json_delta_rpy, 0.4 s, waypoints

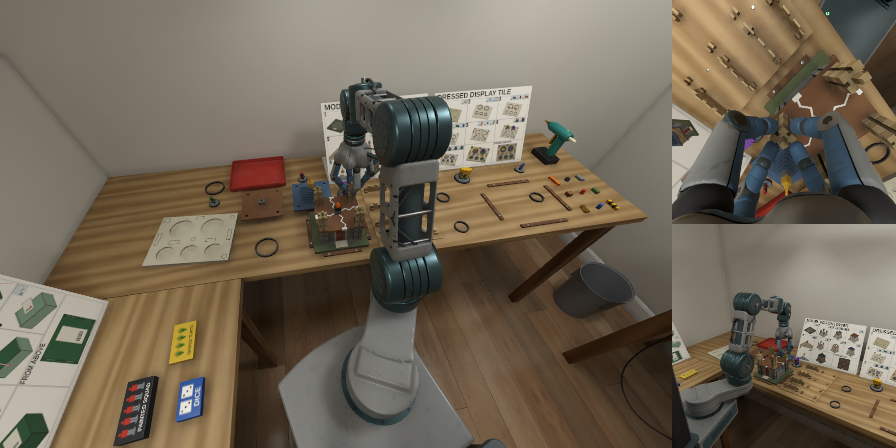R 548 -209 150, 0 0 -100, 30 95 0, 29, tips 0 -24 157, 24 0 157, 0 24 157, -23 0 158. Base. Camera 9 127 706, 57 -30 -76, -46 -89 0

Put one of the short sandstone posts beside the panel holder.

{"arm": {"position": {"x": -0.5, "y": 0.3, "z": -10.5}, "rotation": {"roll": -0.1, "pitch": -0.2, "yaw": 0.0}, "grip": 0.05, "thumb": {"thumb_x": 0.0, "thumb_y": 5.3, "thumb_z": 0.0}, "index": {"index_x": -2.5, "index_y": 0.0, "index_z": -0.2}, "middle": {"middle_x": 0.0, "middle_y": -5.2, "middle_z": 0.0}, "ring": {"ring_x": 3.5, "ring_y": 0.0, "ring_z": -0.2}}}
